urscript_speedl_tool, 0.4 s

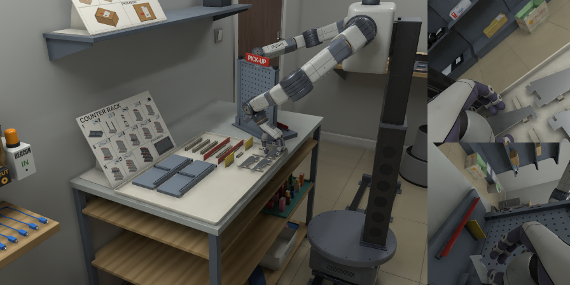R 212 626 2090, -43 82 -37, 51 -12 -85, 14, tips 15 32 125, 23 61 126, 6 61 125, -10 40 66, -22 39 60. L 244 773 1646, 0 100 0, -87 0 50, 38, tips 15 -20 124, 24 -74 125, 7 -73 125, -10 -40 66, -21 -39 60. Base. Camera 791, -1 40 92, 100 2 0

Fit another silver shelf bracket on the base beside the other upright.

speedl(in_tool([0.000, 0.000, 0.000, 0.00, 0.00, 0.00]), a=5) # right
rq_move(218) # right
set_thumb([0.000, 0.000, 0.000]) # right
set_index([0.000, 0.000, 0.000]) # right
set_middle([0.000, 0.000, 0.000]) # right
set_ring([0.000, 0.000, 0.000]) # right
set_little([0.000, 0.000, 0.000]) # right
speedl(in_tool([0.000, 0.000, 0.000, 0.00, 0.00, 0.00]), a=5) # left
rq_move(186) # left
set_thumb([0.000, -0.013, 0.000]) # left
set_index([-0.001, 0.020, 0.000]) # left
set_middle([-0.002, 0.023, 0.000]) # left
set_ring([0.000, 0.000, 0.000]) # left
set_little([0.000, 0.000, 0.000]) # left
set_base([0.000, 0.000, 0.000])
